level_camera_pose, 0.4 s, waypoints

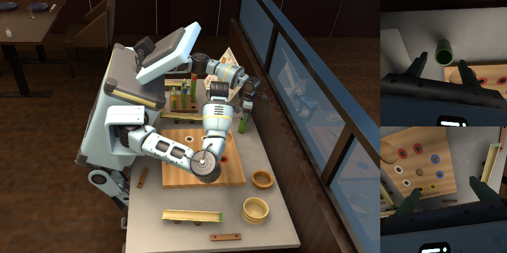R 146 874 1019, 0 100 0, 7 0 -100, 110. L 363 1081 1399, -1 100 -1, -17 -1 -98, 70. Base. Camera 1193, 3 64 77, 100 -5 0
R537719505500600500507500400110 L591770600499600499483499402070 B500500500

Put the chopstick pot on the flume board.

L591781600499600499483499401070
